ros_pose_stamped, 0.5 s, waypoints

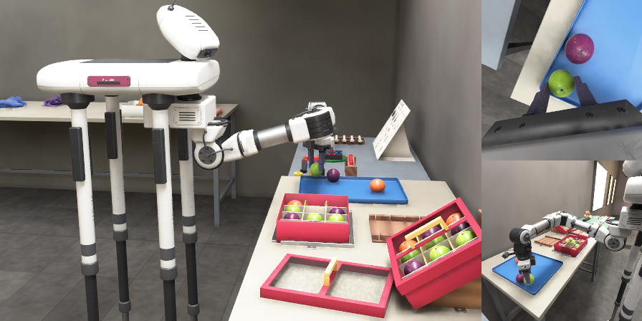R 585 364 917, 1 -1 -100, 68 -73 1, 47. Base. Camera 595 -1858 1481, -13 96 -24, 99 14 -1
pose: {position: {x: 0.5850, y: 0.3644, z: 0.9172}, orientation: {x: 0.930, y: 0.368, z: 0.002, w: 0.004}}
gripper: {position: 0.0471}
base: {forward: 0.0000, left: 0.0000, turn_left: 0.000}

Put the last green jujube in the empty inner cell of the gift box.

pose: {position: {x: 0.5858, y: 0.2999, z: 0.9849}, orientation: {x: 0.930, y: 0.368, z: 0.002, w: 0.003}}
gripper: {position: 0.0450}
base: {forward: 0.0000, left: -0.0002, turn_left: 0.000}
